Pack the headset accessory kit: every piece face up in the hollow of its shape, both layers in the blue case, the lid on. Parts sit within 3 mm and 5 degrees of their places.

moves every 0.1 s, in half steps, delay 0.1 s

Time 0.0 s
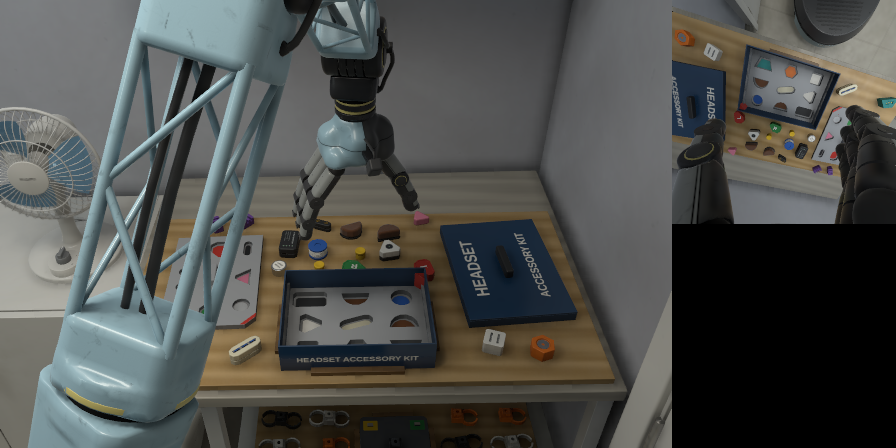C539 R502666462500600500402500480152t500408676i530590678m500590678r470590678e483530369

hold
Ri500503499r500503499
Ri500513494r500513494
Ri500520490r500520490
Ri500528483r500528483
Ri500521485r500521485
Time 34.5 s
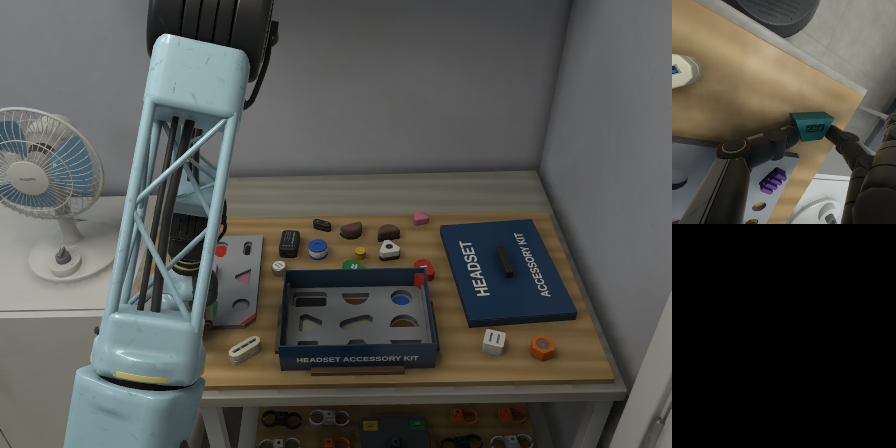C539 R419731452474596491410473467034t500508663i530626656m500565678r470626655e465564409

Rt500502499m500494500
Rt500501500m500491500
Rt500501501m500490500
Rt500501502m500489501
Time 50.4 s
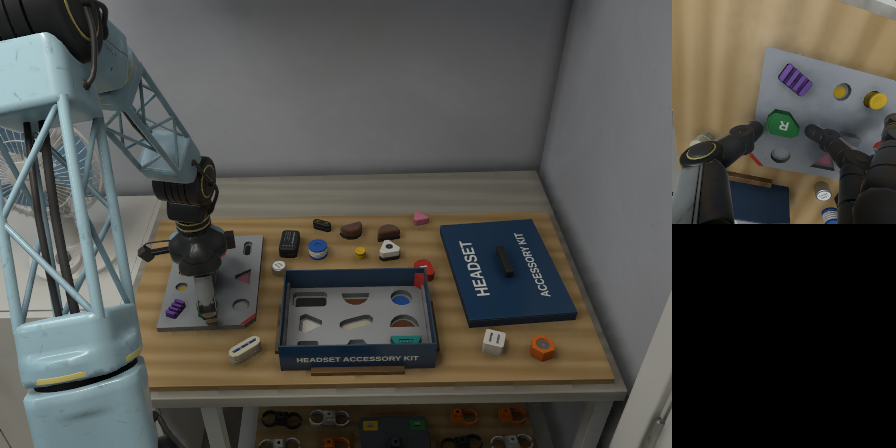C539 R432725472500600499481500598056t500460676i530625656m500539678r470625657e420561407

R544452539502474499500e527490492
R571462563502456499500t500505500m500495500e547502512
R588472580503444501500t500505500m500495500e566514529
R594476585503440501500t500504499i500498502m500493498r500499501
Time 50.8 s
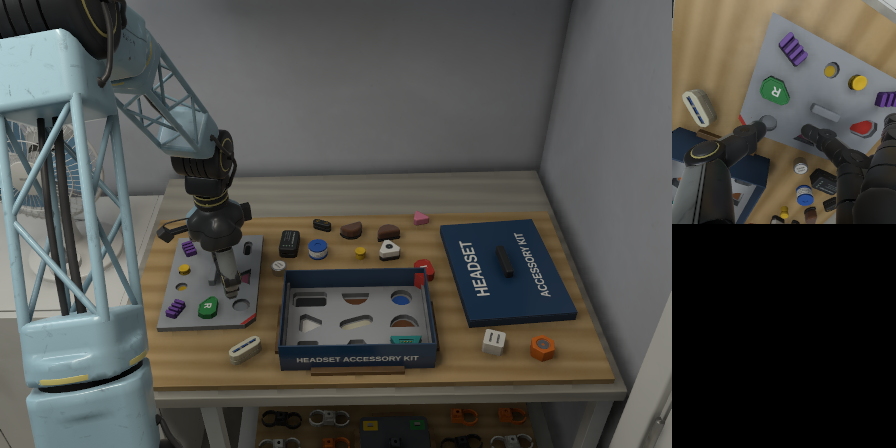C539 R442716481500600500458500591045t500465676i530625656m500533678r470625657e426559406

R592482581503442503500t500501500i500500501m500499500r500499500
R583494574503448503500t500502500i500499501m500497500
R558512553503464501500t500507499i500496503m500490498r500497503
R532524529502480499500t500501500i500500499m500499500r500503497
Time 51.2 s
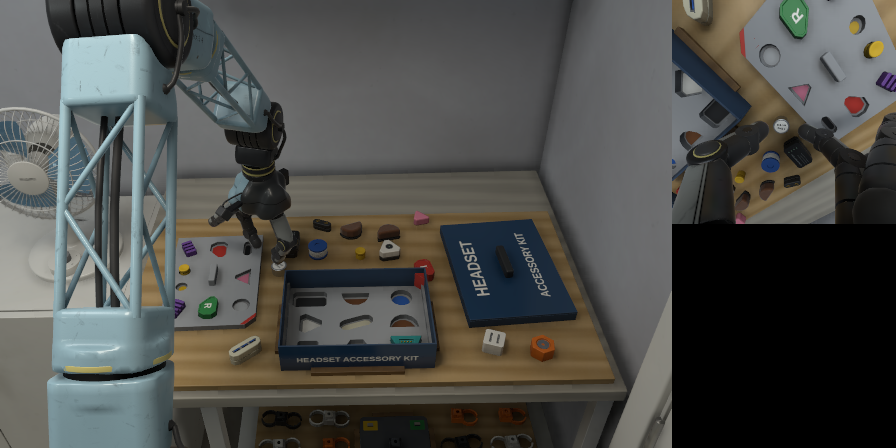C539 R460714497498600501426498568037t500468675i530623658m500529677r470620661e442564413

R509520512t500499501i500504496m500504501
R503508503t500497501i500508493m500506502
R500500500i500505496
Ri500504496r500501499
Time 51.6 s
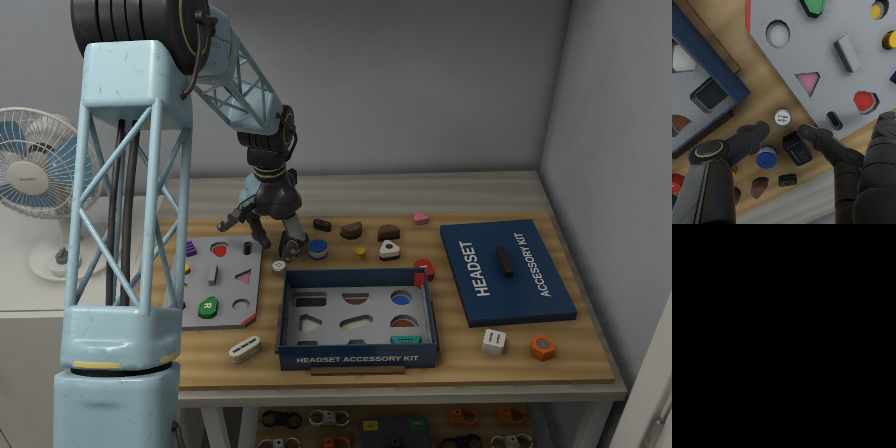C539 R463717500498600501423498563037t500469676i530623659m500529678r470624657e446568417

Ri500501499
hold
R500512500
R498536501
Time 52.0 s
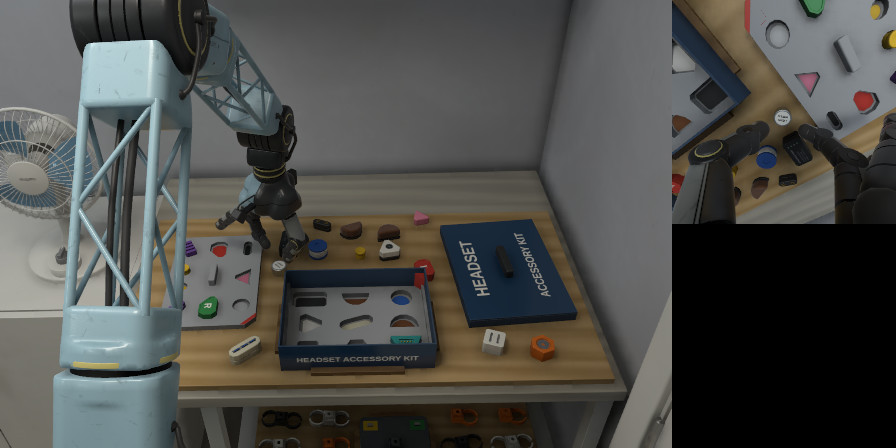C539 R463717500498600502423498564038t500468676i530625657m500530678r470624657e445568417

R498552501
R499550498
R500532500
R501514497
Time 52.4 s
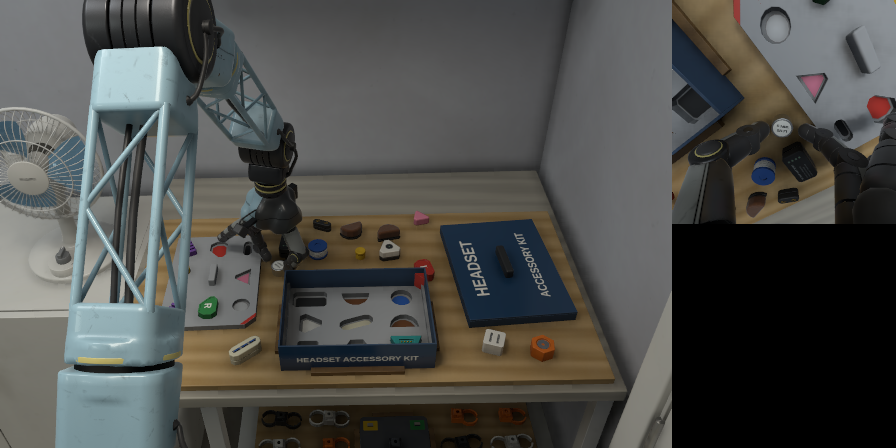C539 R462727500498600502423498564038t500468676i530625657m500530678r470624657e446572421

R500504500
hold
hold
Rt500505500i500501499m500493500r500502499
hold
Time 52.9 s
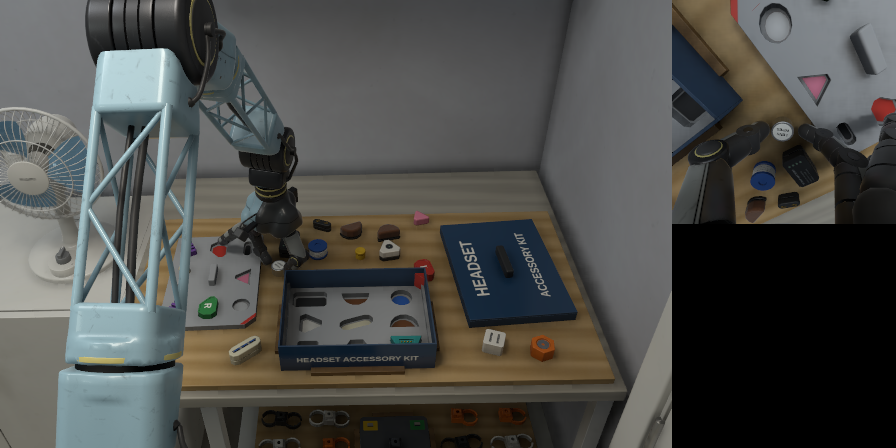C539 R462728500498600502423498564038t500468676i530625657m500530678r470624657e446573422

Rm500493500
Ri500501499m500495500
Rt500503500m500493499
Rt500504500m500491499
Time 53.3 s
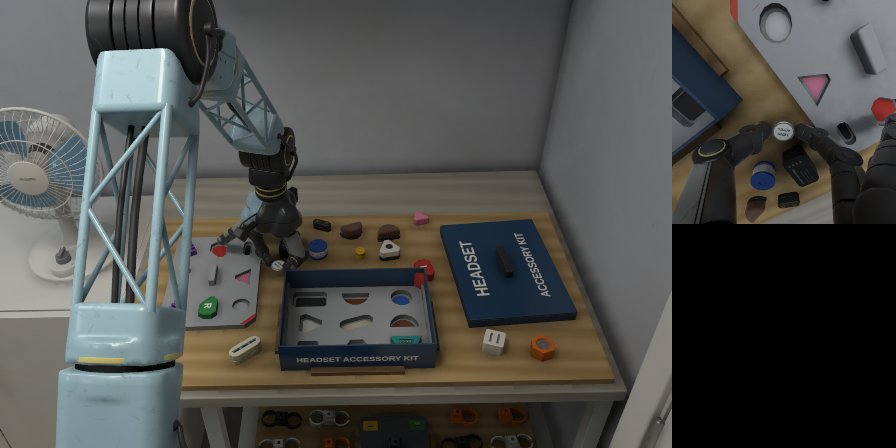C539 R462728500498600502423498564029t500472676i530626656m500524679r470626655e446573422

Rt500506499m500490498
Rt500507498m500490497
Rt500508497m500490496
Rt500509497
hold
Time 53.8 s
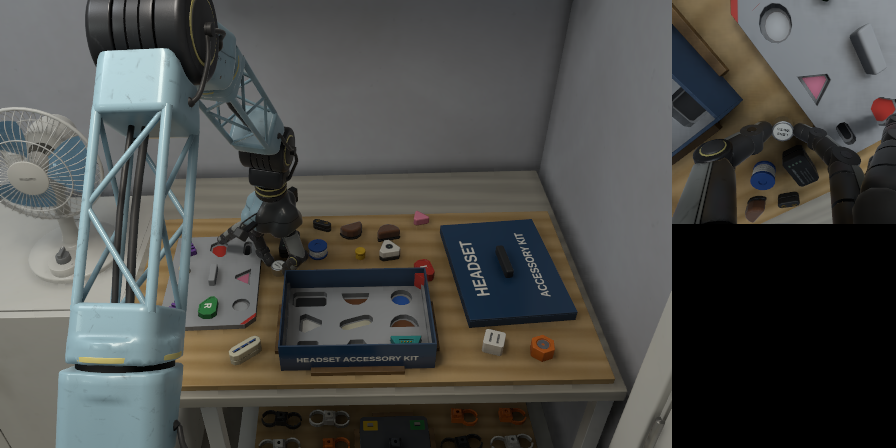C539 R462728500498600502423498564026t500473676i530626655m500522679r470626655e446573422

hold
R500480500
R499460496
R489442481500504500500
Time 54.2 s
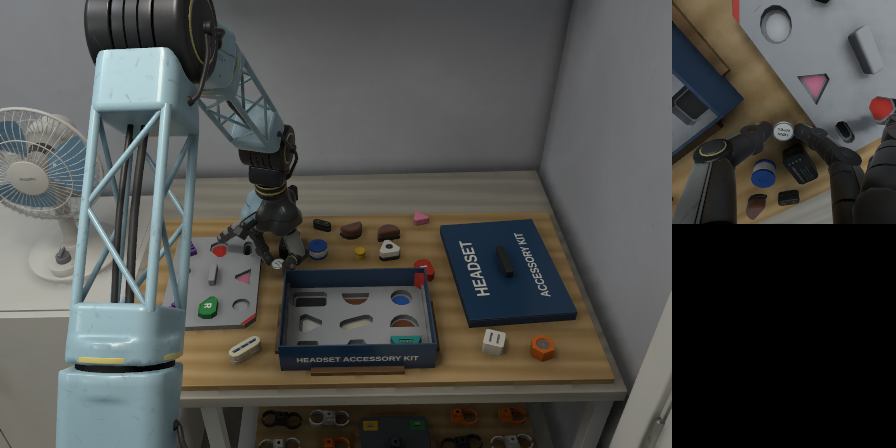C539 R462725500498600502423498564026t500473676i530626655m500523679r470626655e446572421

R474442459500508500500
R457458435500514500500
R445478416500518500500
R444496414498520501500
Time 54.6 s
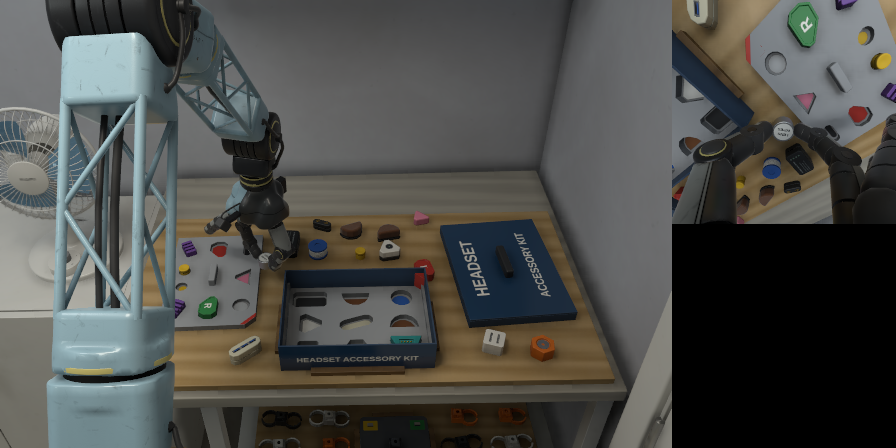C539 R456715490498600503428497569026t500473676i530626655m500523679r470626655e443563412

R450502425498516501500
R464504443498512501500
R475502460498508501500
R488502479
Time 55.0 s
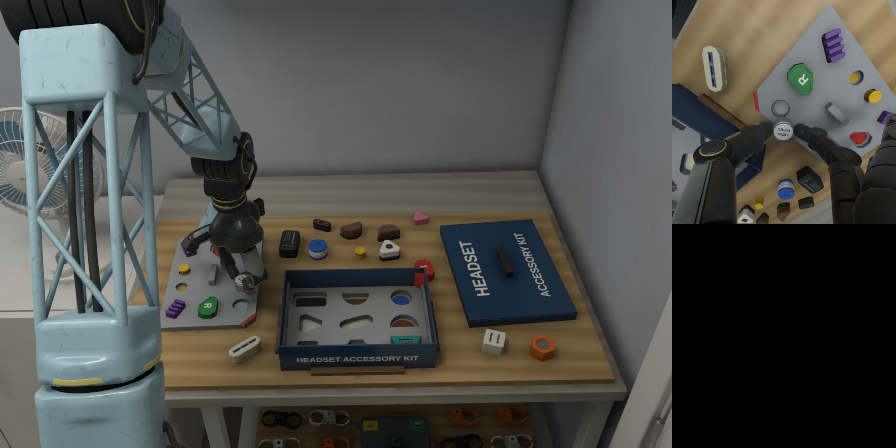C539 R447715476498600503436497577026t500473676i530626655m500523679r470626655e437556403

hold
hold
hold
R498514501
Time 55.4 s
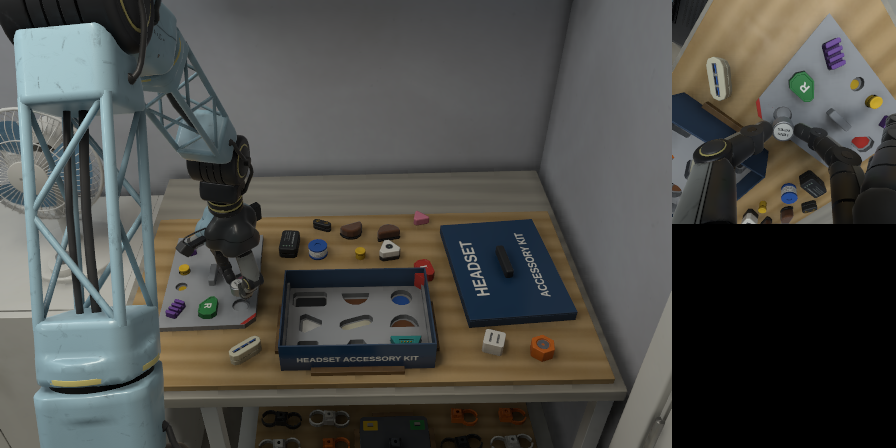C539 R446716474498600502437497577026t500473676i530626655m500523679r470626655e436555402

R498530501497500499500e489516521
R498538501
R498534501
R502526499
